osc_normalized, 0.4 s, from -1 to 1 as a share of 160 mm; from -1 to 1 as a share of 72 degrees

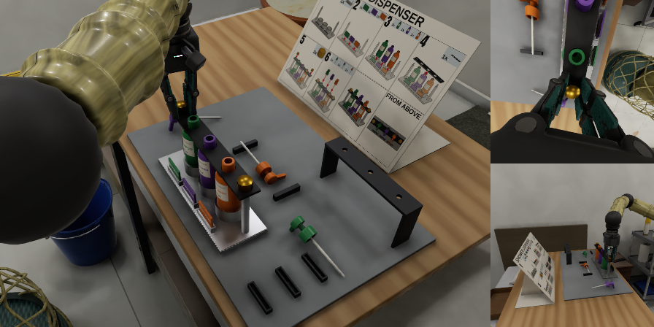R 684 20 153, -1 0 -100, -100 -6 1, 22. Camera 592 -684 653, 22 69 -69, 95 -30 0

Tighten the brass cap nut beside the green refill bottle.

[0.001, -0.002, 0.001, 0.000, 0.000, -0.463, 0.81]
